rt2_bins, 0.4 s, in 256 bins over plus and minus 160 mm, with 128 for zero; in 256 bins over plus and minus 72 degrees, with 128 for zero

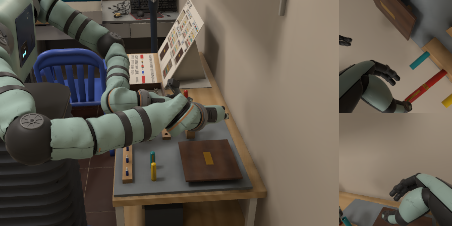R 569 -236 179, 0 82 -57, 100 0 0, 30, tips 12 18 105, 20 60 105, 6 60 106. L 521 -49 134, 63 76 -13, -77 64 0, 43, tips 13 -11 104, 20 -67 105, 5 -67 105. Base. Camera 392 -1082 661, 8 87 -48, 100 -9 0

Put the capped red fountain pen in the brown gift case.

0 128 128 128 128 128 128 161 128 128 128 128 128 128 128 128 128 137 138 122 128 128 128 116 128 128 128 128 128 128 128 128 128 128 128 128
